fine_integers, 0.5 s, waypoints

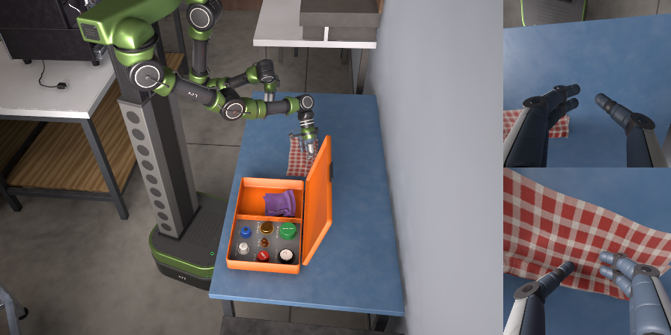R 545 175 20, 0 0 -100, -63 77 0, 36, tips 0 -27 145, 12 26 146, -12 26 146. L 317 325 133, 0 0 -100, -11 99 0, 22, tips 0 20 145, 12 -19 147, -12 -19 147. Base. Camera 927 -1199 1334, -31 64 -70, 92 39 -5
54509,17547,2006,10586,-29551,20,3581,0,-2702,14533,1151,2614,14645,-1152,2563,14650,31741,32499,13262,1677,-31370,-39,2222,0,2033,14500,1152,-1852,14689,-1151,-1945,14673,0,0,0

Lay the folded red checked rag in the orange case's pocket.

54488,17479,1424,10616,-29563,2,2883,0,-2297,14521,1151,2204,14627,-1151,2198,14630,31732,32478,13261,1678,-31369,-38,2229,0,2115,14507,1151,-1841,14694,-1151,-1944,14679,6,-16,-1
